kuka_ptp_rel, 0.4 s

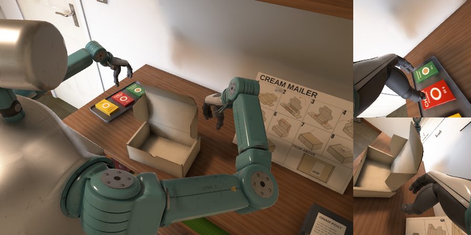R joints 66 38 -51 85 82 -74 -28, 543 -167 193, 0 0 -100, 43 90 0, 45, tips 15 17 124, 21 77 126, 4 77 125. L joints 55 39 -38 69 42 -63 18, 632 368 112, 0 0 -100, -100 -6 0, 73, tips 15 -3 124, 21 -90 126, 4 -90 125. Torso joints 373. Base. Camera -79 -488 847, 58 45 -68, 59 -81 -3

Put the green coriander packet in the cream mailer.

R: PTP_REL {A1 1.26, A2 -1.82, A3 0.11, A4 -4.68, A5 1.83, A6 -1.32, A7 -5.43}
R: GRIP(44.4)
L: PTP_REL {A1 -0.05, A2 0.06, A3 0.01, A4 0.19, A5 -0.03, A6 -0.07, A7 0.11}
L: GRIP(73.0)
SET_base({forward -0.5, left 29.4, turn_left -2.94})
